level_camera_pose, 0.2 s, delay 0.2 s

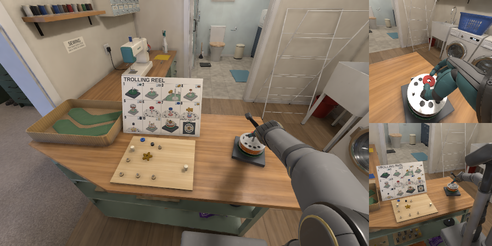R 305 448 458, -22 82 53, 93 1 37, 14, tips 14 20 91, 15 56 92, 6 37 54. Base. Camera 566, 0 64 77, 100 0 0
R576612365478582553593501537014t500500500i500500500m500500500 B500500500

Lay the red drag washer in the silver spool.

R577612365479582554593500536011t499501499i501494498m500500501
